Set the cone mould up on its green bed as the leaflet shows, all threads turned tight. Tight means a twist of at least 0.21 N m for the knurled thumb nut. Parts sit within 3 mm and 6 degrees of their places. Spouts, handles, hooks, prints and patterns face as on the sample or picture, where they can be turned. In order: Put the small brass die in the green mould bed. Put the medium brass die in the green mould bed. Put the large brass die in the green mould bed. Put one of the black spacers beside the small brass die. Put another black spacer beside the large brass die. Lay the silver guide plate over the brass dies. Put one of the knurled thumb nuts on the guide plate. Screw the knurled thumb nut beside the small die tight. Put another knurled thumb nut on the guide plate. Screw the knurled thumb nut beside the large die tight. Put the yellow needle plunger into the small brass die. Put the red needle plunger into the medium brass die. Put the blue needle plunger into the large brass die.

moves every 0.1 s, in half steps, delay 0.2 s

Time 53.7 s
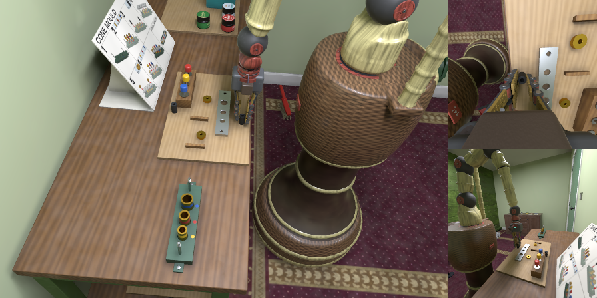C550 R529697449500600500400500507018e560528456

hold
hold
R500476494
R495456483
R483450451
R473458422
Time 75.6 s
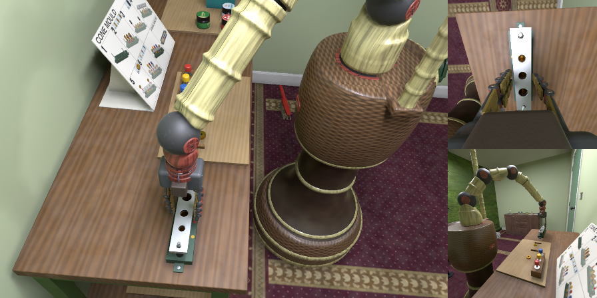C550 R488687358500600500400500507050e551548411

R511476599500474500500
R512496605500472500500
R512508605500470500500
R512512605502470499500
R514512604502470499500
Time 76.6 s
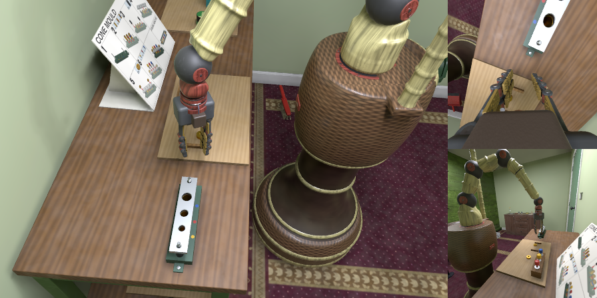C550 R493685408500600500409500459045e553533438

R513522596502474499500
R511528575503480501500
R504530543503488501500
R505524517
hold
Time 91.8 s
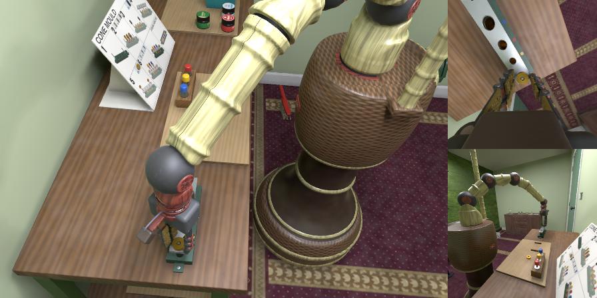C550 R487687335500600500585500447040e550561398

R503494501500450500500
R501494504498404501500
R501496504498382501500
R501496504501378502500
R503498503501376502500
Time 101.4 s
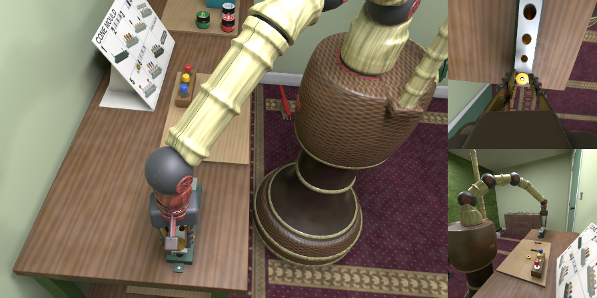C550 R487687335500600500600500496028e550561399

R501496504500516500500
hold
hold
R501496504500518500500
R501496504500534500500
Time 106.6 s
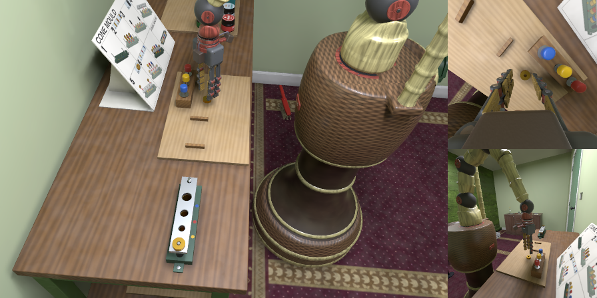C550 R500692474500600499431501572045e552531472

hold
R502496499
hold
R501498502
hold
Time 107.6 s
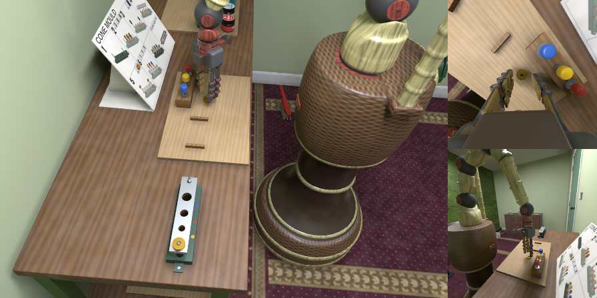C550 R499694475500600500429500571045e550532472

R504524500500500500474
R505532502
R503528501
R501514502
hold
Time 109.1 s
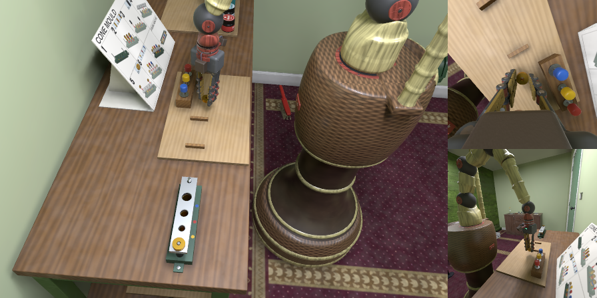C550 R499691461500600501407499537028e552530464

R495478407499420498500
R495480407497420499500
R495480407498422501500
R495478407498422501500
R495478407498420501500
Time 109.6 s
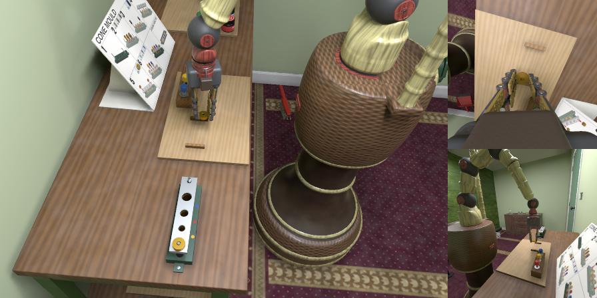C550 R497686436500600501406501466028e554529451

R495478407498420501500
R493478408498422501500
R496478409497422499500
R496480409497420499500
R495478407498420501500
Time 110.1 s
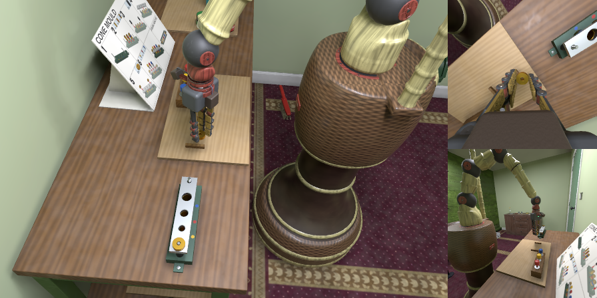C550 R496681408500600501459501409028e556529438

R495480407500422500500
R497484411498424501500
R495492418498430501500
R497506443498448501500
R501518470498470501500
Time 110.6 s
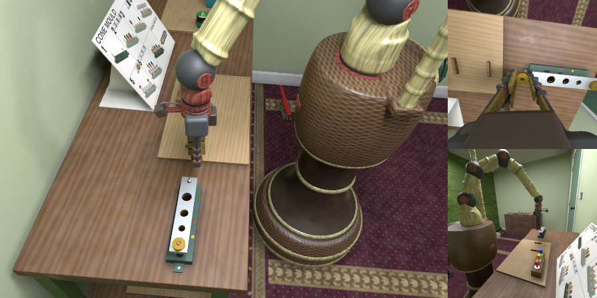C550 R494678386500600501520501402028e556533427

R503516490498488501500
hold
hold
hold
R501496502
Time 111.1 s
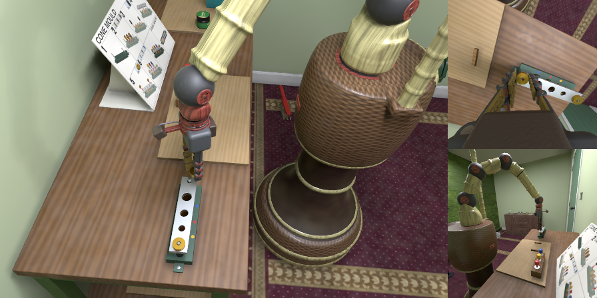C550 R494681382500600500534500406028e555535424

hold
R495498498
R483498494
R478502494
R483506496
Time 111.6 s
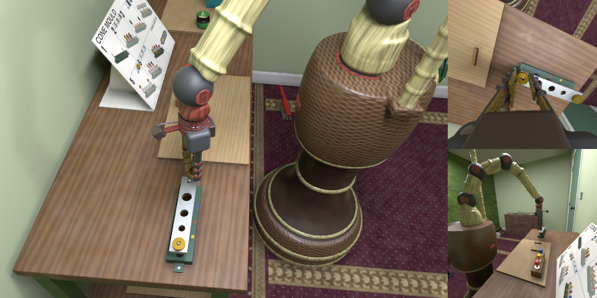C550 R492681381500600500533500406028e554537423

R493508499
R500510500
R503510501
R503514501
R501514502
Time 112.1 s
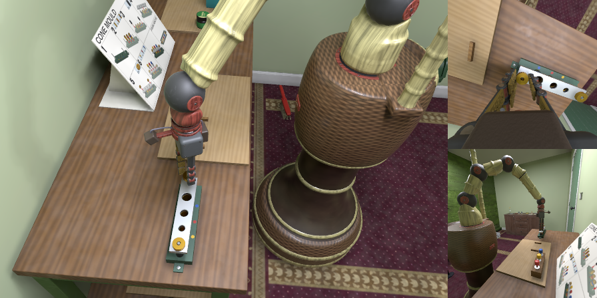C550 R490684380500600500533500406028e552540422

hold
hold
R501496502498550501500
R501496502498600501500
R500496500500622500500
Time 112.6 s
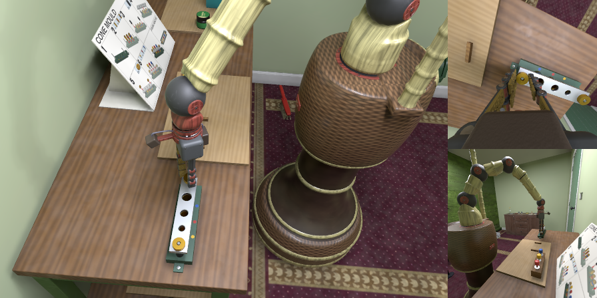C550 R490686380500600500521500402028e551541422

R500496500499622498500
R500496500497622499500
R501496502498622501500
R501496502498624501500
R501496502498624501500
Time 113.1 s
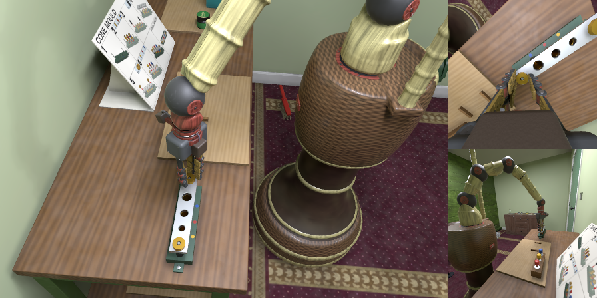C550 R490687380500600500416500446028e551541422

R499496503498624501500
R499496503498622501500
R499496503498622501500
R498496501500624500500
R498496501500624500500
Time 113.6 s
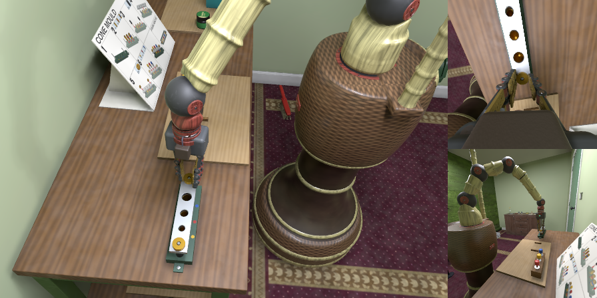C550 R490687380500600500409500542028e551541422

R499496503498622501500
R499496503498622501500
R499496503498624501500
R501496502498624501500
R501496502498622501500
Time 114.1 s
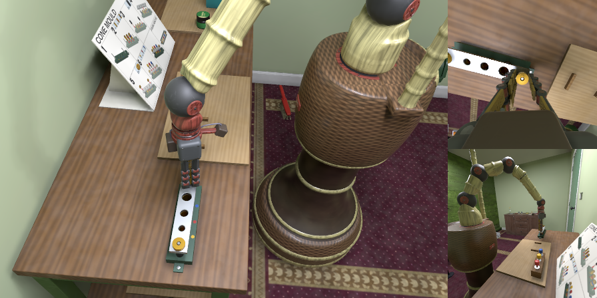C550 R490687380501600501510499599028e551541422

R501496502498622501500
R501496502498624501500
R501496502498624501500
R501496502498624501500
R501496502499622503500
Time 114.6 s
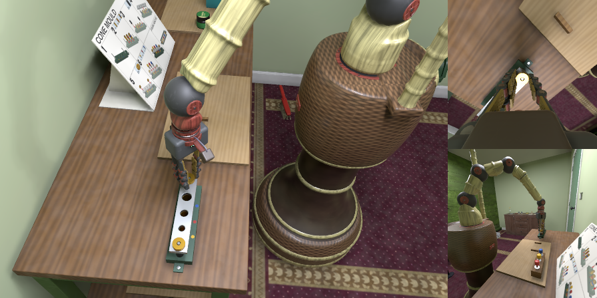C550 R490687380501600500589499545028e551541422

R501496502501622502500
R501496502500622500500
R501498502498616501512
R501496502498574501500
R501496502500528500500
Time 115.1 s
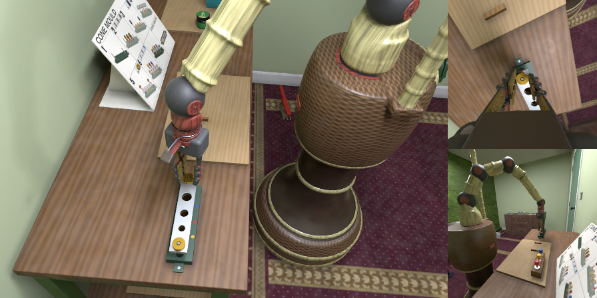C550 R490687380500600500576500435028e551541422

hold
hold
hold
hold
R503496501
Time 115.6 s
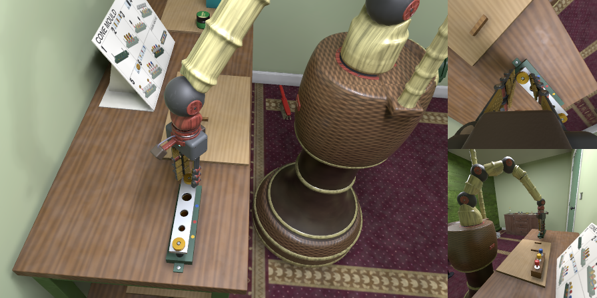C550 R490687380500600500573500432040e551541422

R503496501500492500500
R501496502500450500500
R501496502501406502500
R501498502501382502500
R503498501500376500500
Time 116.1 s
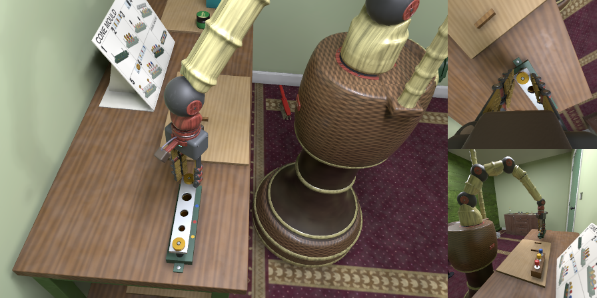C550 R489687380500600500596500470040e551541422

R503496503500376500500
R503496503500376500500
R503496503500376500500
R503496501500378500500
R501496502501378502500
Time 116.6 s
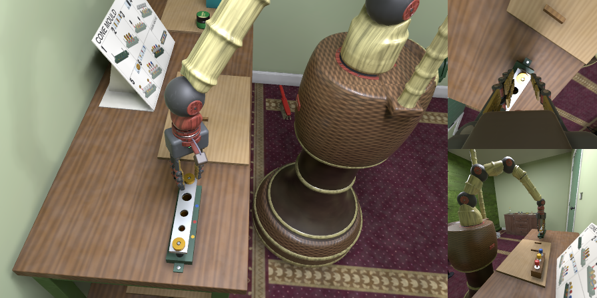C550 R490687380500600500575500566040e551541422

R501496502501376502500
R503496501500376500500
R503496501500376500500
R501496504501376502500
R501496504501378502500
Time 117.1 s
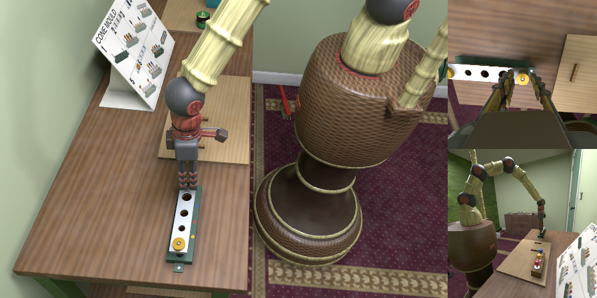C550 R490687380500600500474500596040e551541422

R503496501500378500500
R503498501500376500500
R501498502501376502500
R501496502501376502500
R503496501501376502500
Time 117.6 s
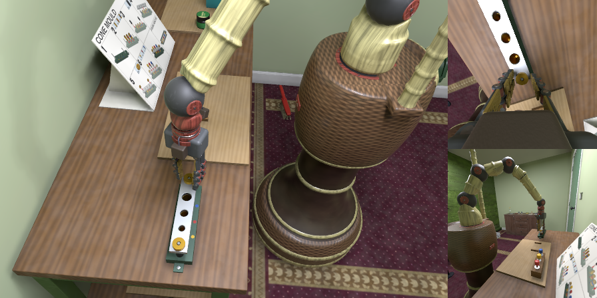C550 R490687380500600500400500507040e551542422

R503496501500378500500
R503496503500378500500
R501496502501376502500
R503496501501376502500
R503496501501376502460
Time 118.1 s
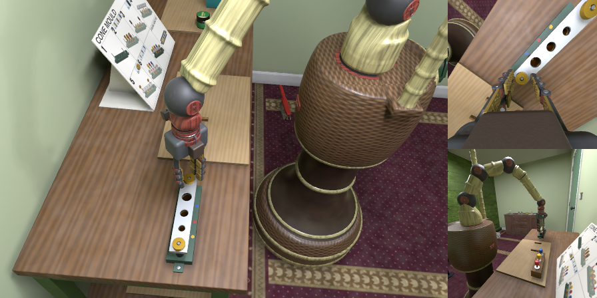C550 R490687380500600500441500419040e551542422

R503496503500376500500
R503496503500386500500
R501496502500428500500
R501496502500472500500
hold
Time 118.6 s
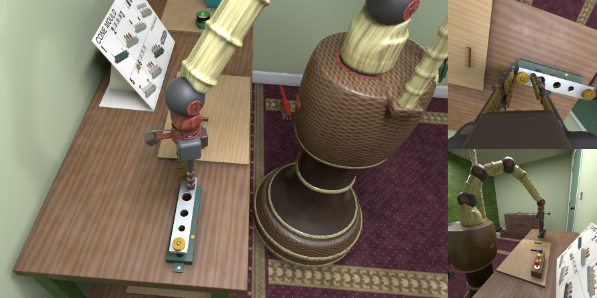C550 R490687380500600500534500406039e551542422

hold
hold
hold
hold
R503496503500550500500
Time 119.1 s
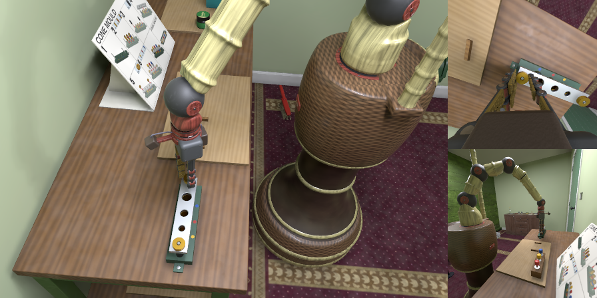C550 R490687380500600500536500407028e551542422

R503496503500600500500
R503496503498622501500
R503496501498622501500
R503496501500622500500
R503496501499624498500
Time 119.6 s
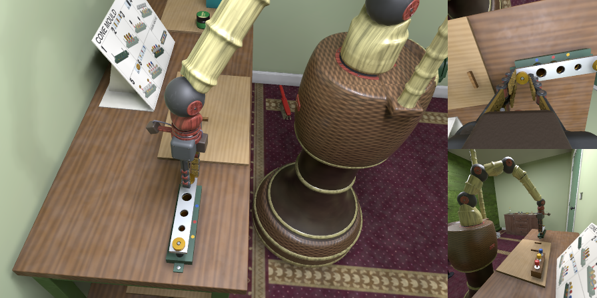C550 R490687381500600500449500414028e551541422

R502496499497624499500
R502496499498624501500
R500496500498624501500
R500496500497624499500
R500496500497624499500
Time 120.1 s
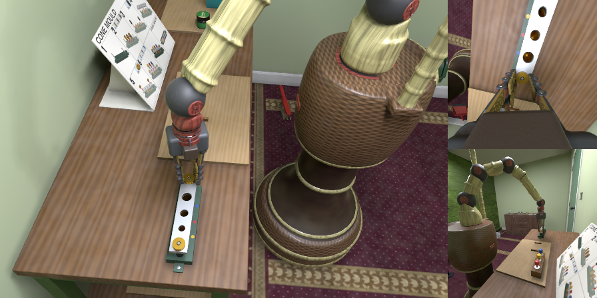C550 R490687381500600501400500509028e551542422

R499496498498624501500
R499496498498624501500
R497496499498624501500
R497496499498624501500
R498496501498624501500
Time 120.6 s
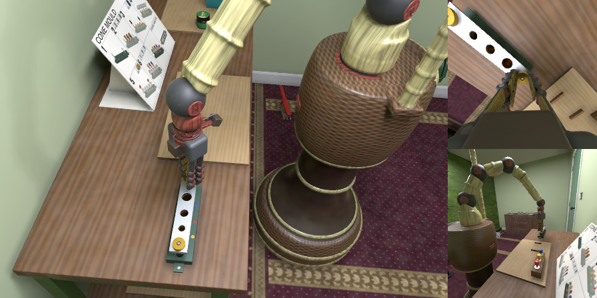C550 R490687380500600501465499594028e551542421

R498496501498624501500
R496496501498624501500
R496496501498624501500
R497496503498624501500
R497496503499622503500
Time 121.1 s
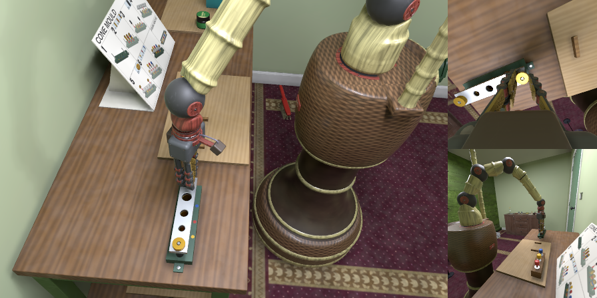C550 R490687380501600500569499572028e550542422

R499496503501622502500
R499496503501624502500
R500496504500624500500
R500496504500624500500
R500496504500616500512
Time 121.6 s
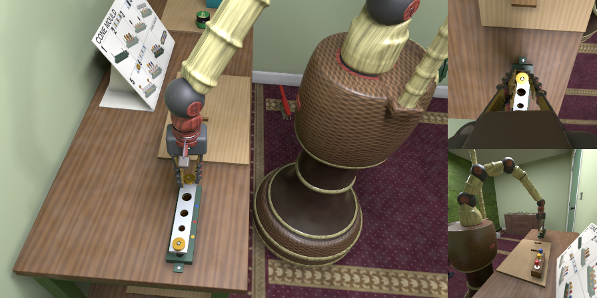C550 R490687380501600500598499480028e551542422

R501496504500574500500
R501496504500528500500
hold
hold
hold
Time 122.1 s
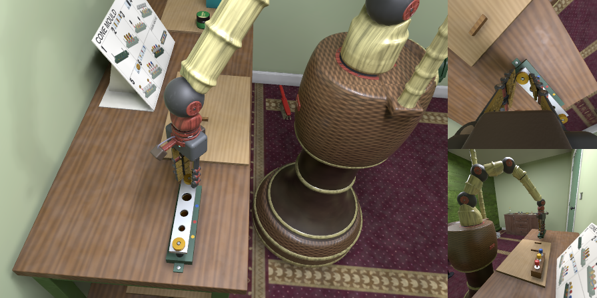C550 R490687380501600500573500431039e550542422

R503496501501492502500
R501496502501450502500
R503496501500404500500
R503496503500382500500
R501496504500378500500
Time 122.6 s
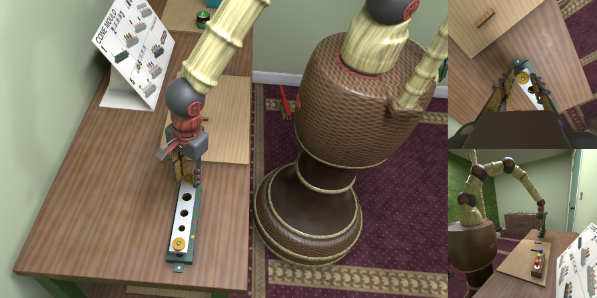C550 R490687380500600500592500461040e551542422

R501496502500376500500
R503496501500376500500
R503496501501376502500
R503496501501378502500
R503496503500378500500
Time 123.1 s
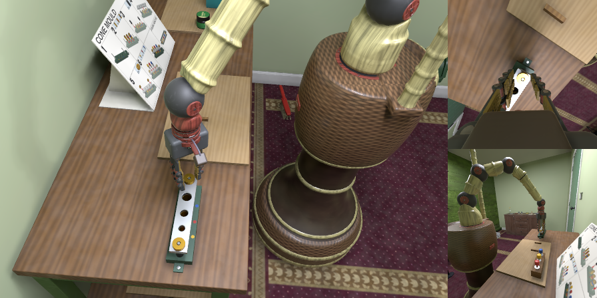C550 R490687380500600500576500566040e551542422

R501498504500376500500
R501498502500376500500
R503496501500376500500
R503496501501376502500
R501496504501376502500
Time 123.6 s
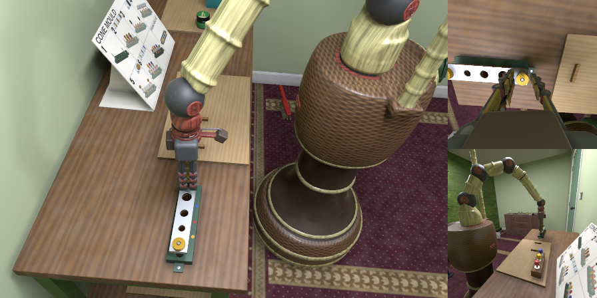C550 R490687380500600500474500597040e551542422

R503496503501378502500
R501496502500378500500
R503496501500376500500
R501496502501376502500
R503496501501376502500
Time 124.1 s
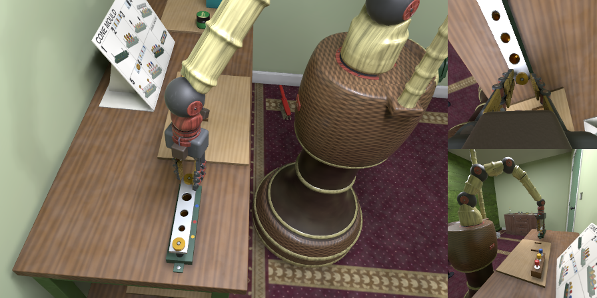C550 R490687380500600500402500518040e551542422

R503496501501376502500
R503496501500378500500
R501496504500378500500
R501496504501376502500
R503496501501376502460
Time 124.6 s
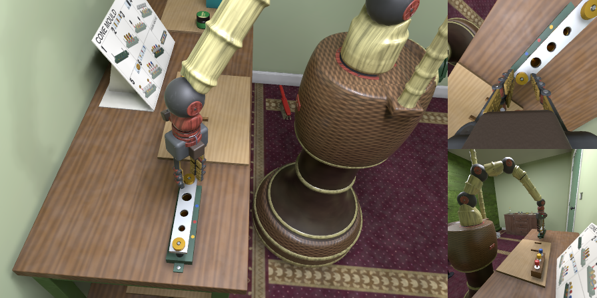C550 R490687380500600500441500420040e551542422

R503496501501376502500
R503496501500386500500
R503496501500428500500
R501496502500472500500
hold
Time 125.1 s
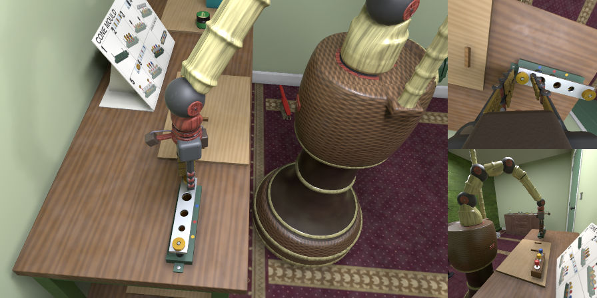C550 R490687380500600500534500406039e551542422

hold
hold
hold
hold
R503496503500550500500
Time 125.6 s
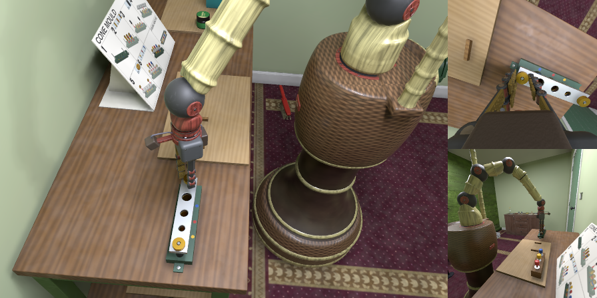C550 R490687380500600500536500407028e551542422

R503496503500600500500
R503496503500622500500
R503496501498622501500
R503496501497622499500
R503496501497624499500
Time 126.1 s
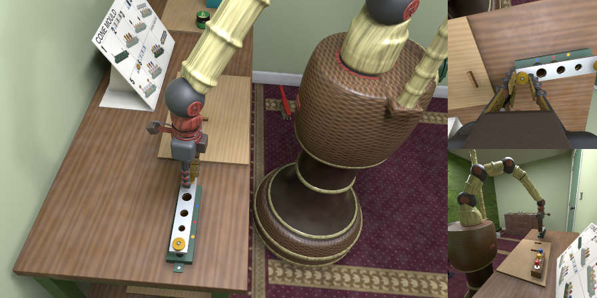C550 R490687380500600500449500414028e551542422

R503496501499624498500
R502496499500624500500
R502496499500624500500
R500496500498624501500
R500496500498624501500
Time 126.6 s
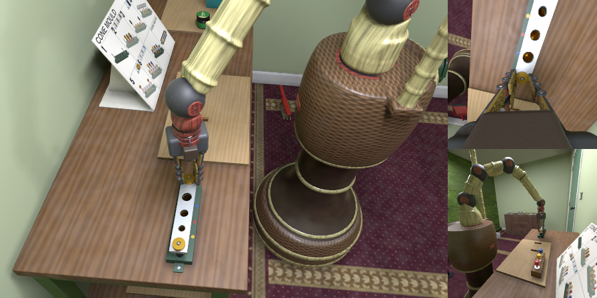C550 R490688381500600501400500498028e551542421

R499496498498624501500
R499496498498624501500
R497496499498624501500
R497496499496622501500
R498496501496622501500
